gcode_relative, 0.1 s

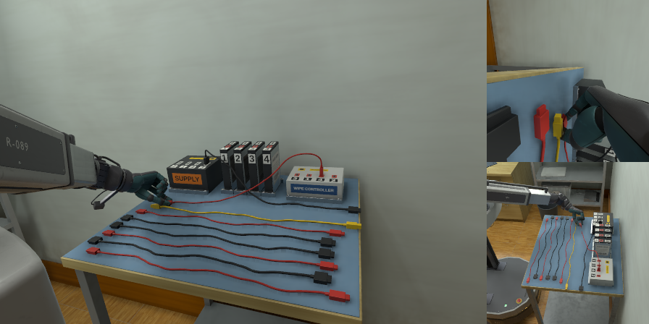R 674 202 11, 23 -70 -67, 95 32 0, 0, tips 12 36 123, 15 64 123, 6 37 87, -9 32 79, -18 33 70. Base. Camera 1 -329 386, 88 35 -31, 34 -94 -9

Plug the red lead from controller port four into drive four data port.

G91 G1 X0.3 Y-0.9 Z0.9 A3.6 B1.2 C0.1 S0.3
M100 (thumb) 0.0 5.0 -1.8
M100 (index) 0.1 -4.3 -1.0
M100 (middle) 0.0 -1.0 -3.0
M100 (ring) 0.0 -0.8 -3.5
M100 (little) 0.6 -0.5 -3.0
